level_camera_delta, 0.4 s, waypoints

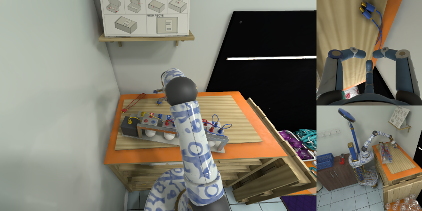R 83 610 696, 13 89 44, 31 -46 83, 19, tips 0 -17 132, 15 9 132, -15 9 132. Base. Head -3 46. Camera 1597, 0 72 70, 100 0 0

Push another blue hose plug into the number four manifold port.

R471532542493437460501t500500500i500500500m500500500 B500500500 E500501
